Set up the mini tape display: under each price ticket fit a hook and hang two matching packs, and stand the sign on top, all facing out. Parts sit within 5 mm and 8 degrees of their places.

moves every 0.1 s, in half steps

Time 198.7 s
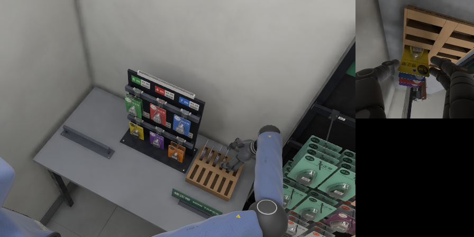C555 R591857439454586522468507406074t500451676i515548678m485548678e582738325

hold
Rt500504500i500497500m500495500
Rt500504500
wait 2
R496486498
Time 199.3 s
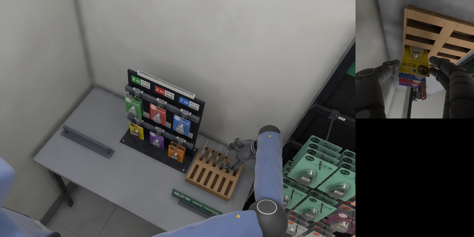C555 R591857439454586522468507406071t500453676i515545678m485548678e582738325

R496472498
R499456498
R499446498
R497438500
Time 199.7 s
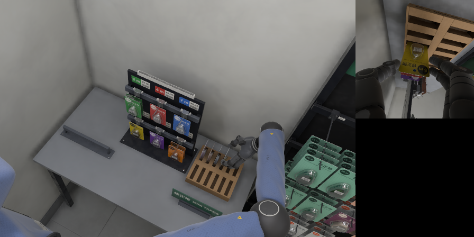C555 R591849439454586522468507406071t500453676i515545678m485548678e583734323

R495436496
R486438478500504500500
R474446455500512500500
R464464432501518502500e518502394
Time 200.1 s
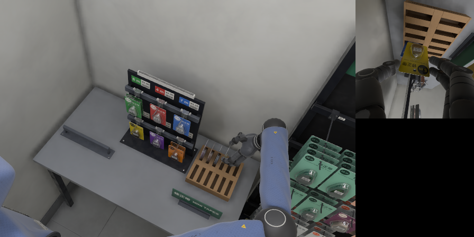C555 R588837434456586524464507407071t500453676i515545678m485548678e584729312

R453482417501520502500
R437494425500526503500
R421500444500532503500
R409506471498534501500
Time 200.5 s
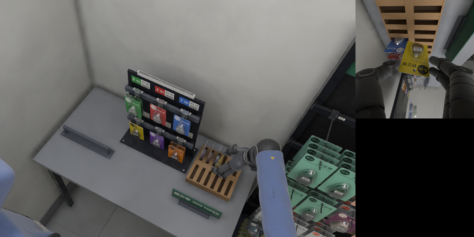C555 R576835419461586533446507416071t500453676i515545678m485548678e587734285

R401506491500534500500e501522447
R397506502501534502500e499516468
R395506506501536502500e500516483
R393508510501536502500e502514496
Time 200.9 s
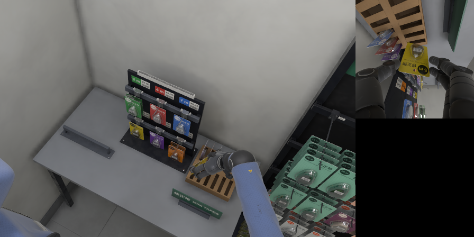C555 R554837419472586542425507434071t500453676i515545678m485548678e587738277

R392506513501534502500e502508516
R394506514501534502500e503502530
R392506518501534502500e503500550
R394504522501534502500e501494569
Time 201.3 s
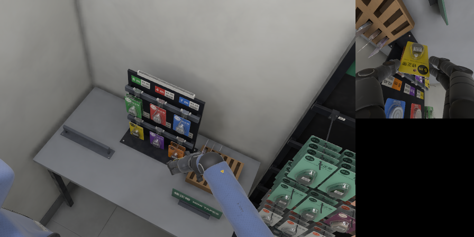C555 R531838423484586549410507457071t500453676i515545678m485548678e587738285

R396504525500532500500e496488595
R398506526500532500500e490486614
R397504529501532502500
R407502529501530502500e477496630
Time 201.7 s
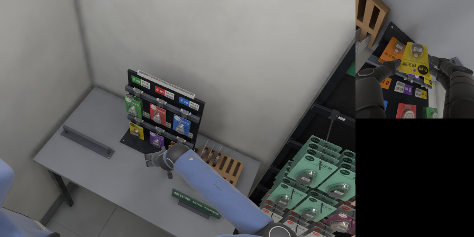C555 R509840429496585552402507480071t500453676i515545678m485548678e585734311

R414504529500528500500
R420504530500526500500
R428504531500526500500
R430502533500526500500e437474637
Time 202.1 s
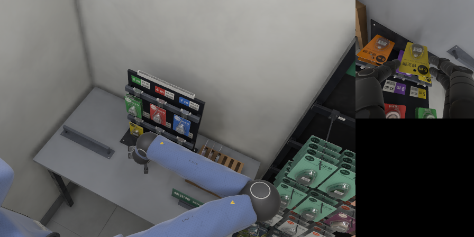C555 R492841436506585552400506501071t500453676i515545678m485548678e576731341

R431502534499526498500
R433502537499526498500
R436504538500526500500
R438504541502526499500e410486614
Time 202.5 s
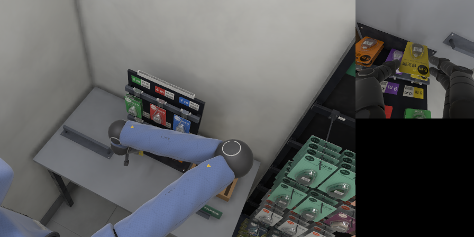C555 R477843445515586549402506520071t500453676i515545678m485548678e558726371

R442506543500524497500e408484604
R461508541499518498500e428480571
R486510535500508500500e466490531
R501506522
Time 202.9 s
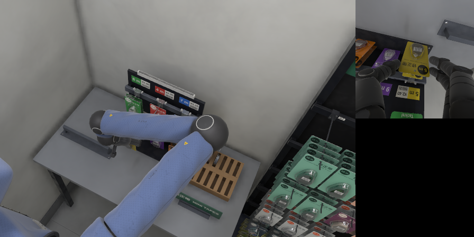C555 R470845454522586547406507533071t500453676i515545678m485548678e543722387

R503504510
hold
R497498502
hold
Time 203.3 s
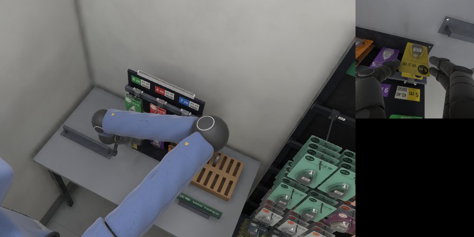C555 R470846455522586547406506532071t500453676i515545678m485548678e543723387

hold
hold
hold
hold
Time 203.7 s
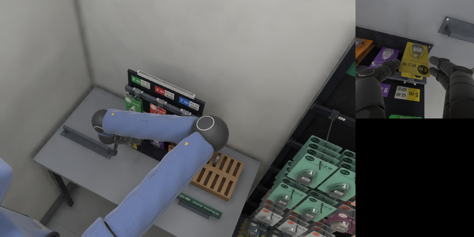C555 R470846455522585547406506532071t500453676i515545678m485548678e543723387

R499502508502500499500
R503508518
R506510521502498499500
R507508522
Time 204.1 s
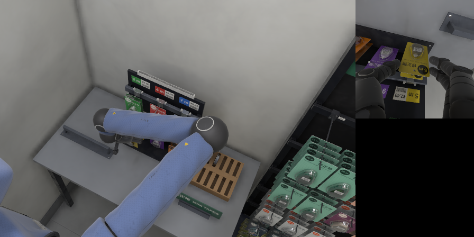C555 R471848459522585548405506532071t500453676i515545678m485548678e543725387

R507506520
R505508516
R506506518
R508504521e505506496
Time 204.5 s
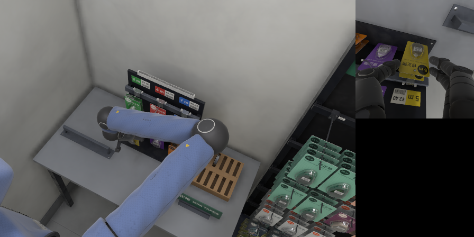C555 R473850463522585548405506532071t500453676i515545678m485548678e544727387

R510500523
R508498521t500502500m500496500
R505496514t500501500m500499500
Rt500499500i500501500m500501500
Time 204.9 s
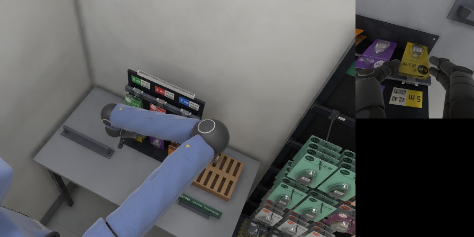C555 R475851468522585548405506532071t500453676i515545678m485548678e544727387

Rt500498500i500503500m500502500
R498498497t500496500i500504500m500503500
Rt500495500i500505500m500505500
Rt500495500i500505500m500503500
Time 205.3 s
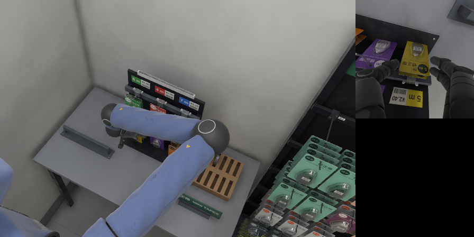C555 R475851467522585548405506532078t500449676i515548678m485551678e545727387

Ri500504500
Ri500503500
hold
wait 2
R490494487
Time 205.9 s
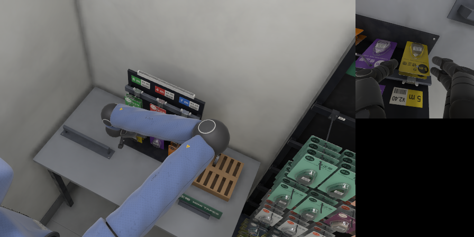C555 R475851467522585548405506532084t500446676i515552678m485553678e545728387

R484490469t500498500i500502500m500501500
R488482447499494498500
R497474430499486498500e536478458
R519470421500478500500m500501500e560462423
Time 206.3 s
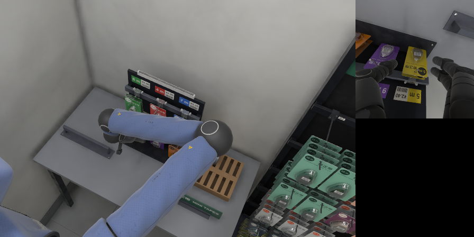C555 R474847457520585549404507527087t500445676i515554678m485553678e548724383

R534470422500472500500e584476392
R544472432498470501500e598500370
R550476443498472501500
R551480452498472501500
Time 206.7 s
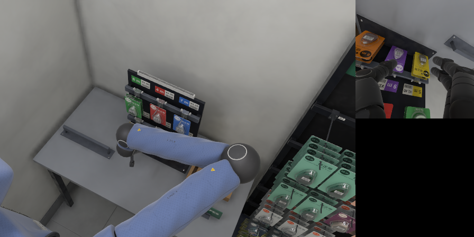C555 R483841442509585553400507506087t500444676i515554678m485554678e566721358

R553482461498472501500
R557484465500472500500
R561486472501470502500e557534353
R573488478501468502500e548532350
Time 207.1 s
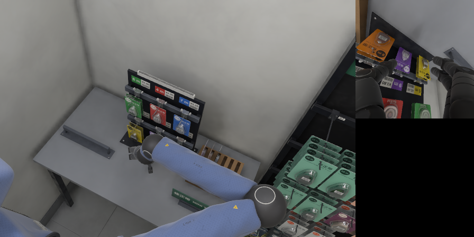C555 R497838434498585553402507484087t500444676i515554678m485554678e580727327

R582490483501466502500e537530355
R589492489500464500500
R596494496500464500500
R601496502500464500500
